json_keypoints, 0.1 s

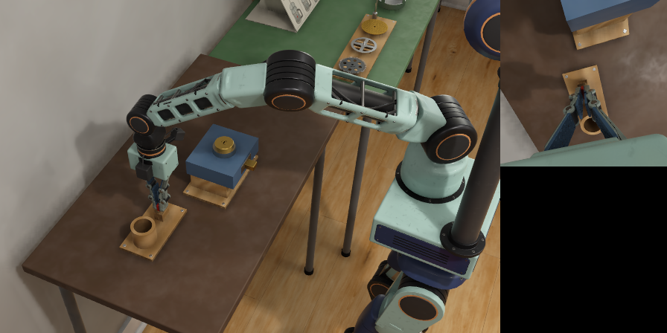R 597 237 62, 0 -1 -100, -100 -6 0, 5. Base. Camera -105 1085 1299, 33 -61 -72, -88 -47 0
{"arm": {"points": [596.4, 237.4, 181.7, 609.0, 237.4, 61.7, 584.3, 236.0, 61.7]}, "base": [0.0, 0.0, 0.000]}

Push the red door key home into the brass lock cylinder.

{"arm": {"points": [596.3, 237.3, 194.7, 606.6, 237.2, 74.7, 586.7, 236.1, 74.7]}, "base": [0.1, -0.2, 0.000]}
